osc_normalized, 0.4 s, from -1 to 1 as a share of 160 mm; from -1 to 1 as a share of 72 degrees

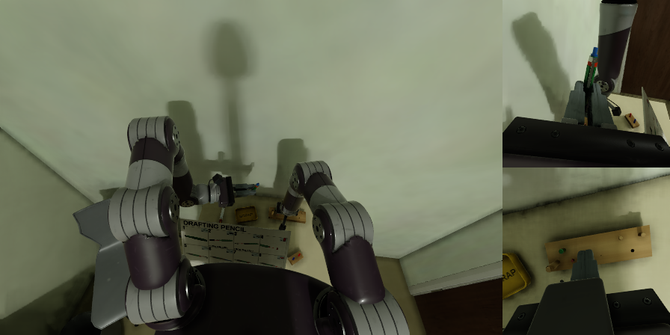R 497 -97 68, 37 -1 -93, -2 -100 0, 0. L 413 59 363, 35 -91 -21, -92 -29 -26, 12. Base. Camera 19 10 980, 63 8 -78, 13 -99 0

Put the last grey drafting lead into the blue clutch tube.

[-0.004, 0.001, 0.264, 0.020, 0.009, 0.007, 1.00, 0.000, 0.000, 0.000, 0.000, 0.000, 0.000, 1.00, 0.000, 0.000, 0.000]
